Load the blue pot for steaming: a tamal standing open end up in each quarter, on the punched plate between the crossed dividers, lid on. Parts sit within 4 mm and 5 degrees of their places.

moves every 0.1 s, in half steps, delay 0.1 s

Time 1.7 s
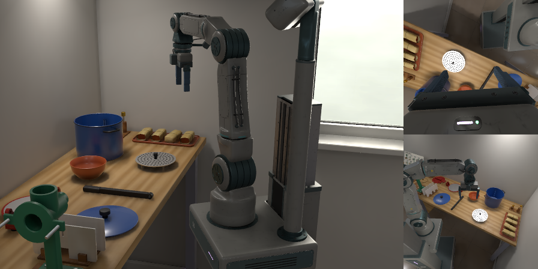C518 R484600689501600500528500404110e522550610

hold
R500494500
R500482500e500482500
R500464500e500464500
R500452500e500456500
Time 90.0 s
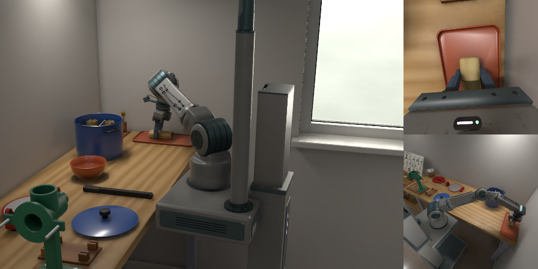C518 R449682797480598504522500597045e464602709

hold
hold
R502500499500500500510
hold
hold
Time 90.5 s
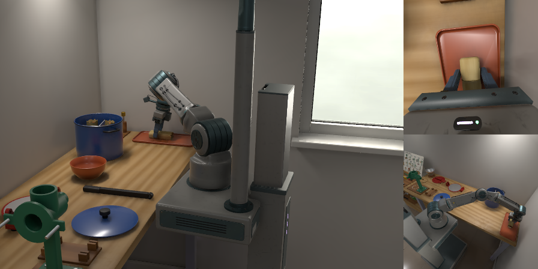C518 R449682797479598505522500597055e464603709

hold
hold
hold
R499486498
R499470498
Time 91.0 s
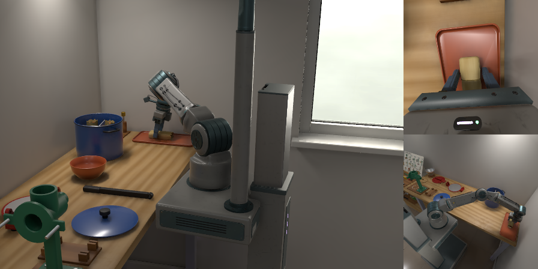C518 R449682797479598505522500597055e464603709

R502448499501500502500
R504434499503500508503
R514430497507500527500
R520436495510500547500e545426489
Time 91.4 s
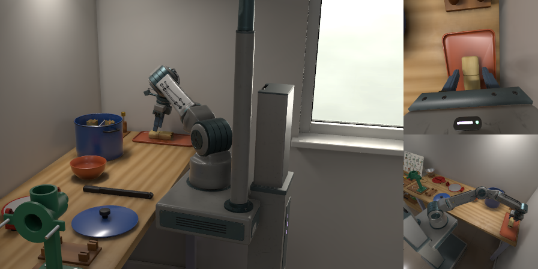C518 R450672797477597505522500597057e465596708

R528450495513500557500e563432497
R528468495515500562503e574450506
R529486492514500565500
R532504493514498563500
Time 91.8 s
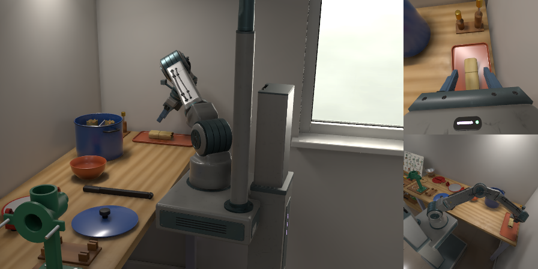C518 R455661796441580514522500597061e478582707

R528520495513498555500
R524532496512500547500
R516536497509500531500
R509530497503500516500
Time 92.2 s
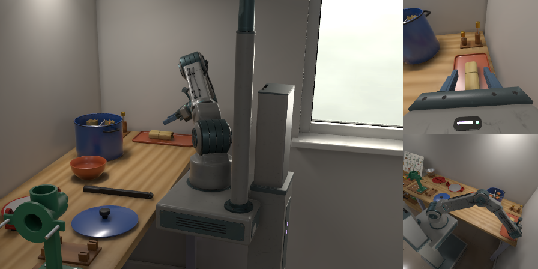C518 R460665795414547520522499598061e494586713

R501516497
hold
hold
R502514499
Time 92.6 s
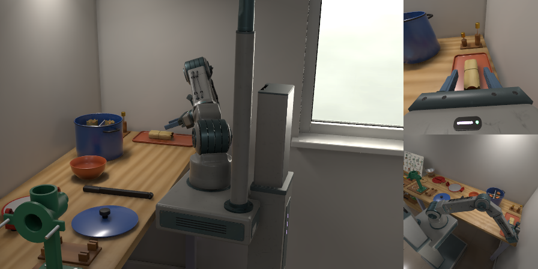C518 R462669794411541520522500598061e497590716

R499532498
R499550498
R500556500
R500546500e494536513
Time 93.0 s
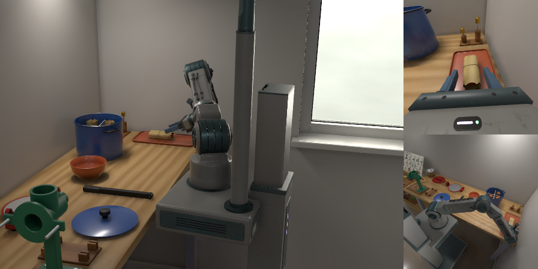C518 R462675794411541520522500598061e497594717

R500530500e494524508
R499514498
R502502499500500500500
R500500500
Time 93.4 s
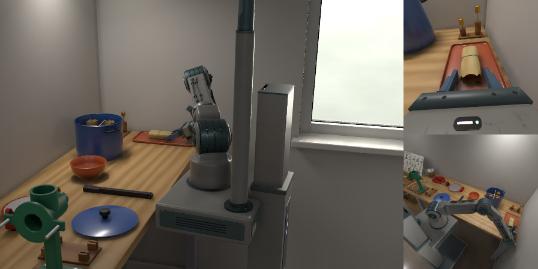C518 R462682794411541520522500598061e497599719

R498500501500500500460
R500500500500500500460
R499500498500500500460
R500500500500500500490
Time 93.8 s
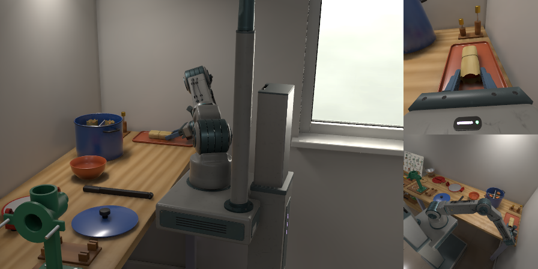C518 R462682794411541520522500598045e497599719

R500500500500500500490
R500500500500500500490
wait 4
R498494501497500492500
R496486501496500482500
R492472501494500470500
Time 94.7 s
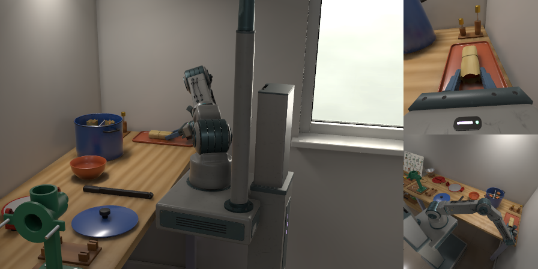C518 R462682794412543520522500598045e496598719

R488462502490500459500
R482456504488500447500
R477454506488500441500
R473452507487500439500e415488464
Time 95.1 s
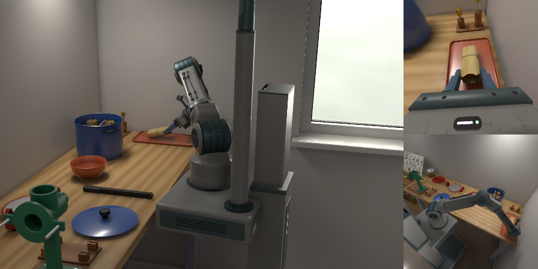C518 R459675795429568516522500598045e485588713

R471450508487500443500e424510471
R472442505492496458500
R479432501498490475500
R479422488505474490500
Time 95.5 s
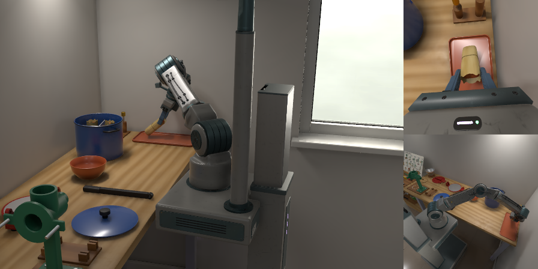C518 R453664796462592508521500598045e470588706

R468420475512456498500
R461428467515444501500
R460436465515440501500
R458444464515438501500
